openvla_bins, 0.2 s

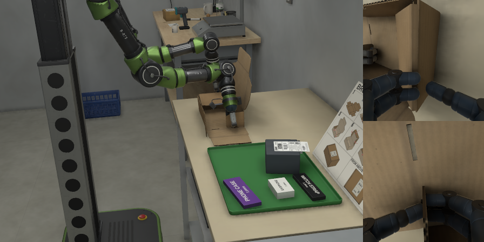R 217 29 1936, 16 91 39, -4 -39 92, 0, tips 0 -5 124, 12 9 128, -12 8 129. L 171 -132 2145, 17 97 -17, 0 17 99, 7, tips 0 12 127, 12 -12 129, -12 -12 129. Base. Camera 1589, -5 -92 -38

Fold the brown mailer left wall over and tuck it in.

128 128 128 128 128 128 0 128 128 128 128 128 128 128 128 128 128 128 130 128 128 128 11 128 129 129 128 128 129 128 128 129 128 128 128
